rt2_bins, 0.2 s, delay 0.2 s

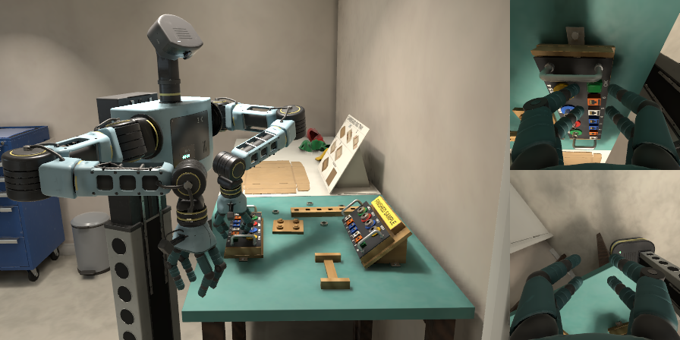R 364 -390 111, 0 0 -100, -99 11 0, 38, tips 18 -27 131, 19 27 131, -19 26 131, -19 -26 131. L 251 -14 61, -11 26 -96, -91 -42 -1, 37, tips 19 25 131, 19 -29 131, -19 -24 131, -19 24 131. Base. Camera 819 -1060 561, -41 87 -26, 91 42 -3

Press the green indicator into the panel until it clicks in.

0 128 128 128 128 128 128 169 128 128 128 128 128 128 128 128 128 128 128 128 128 128 128 128 128 128 179 128 128 128 128 129 128 128 128 128 128 128 128 128 128 128
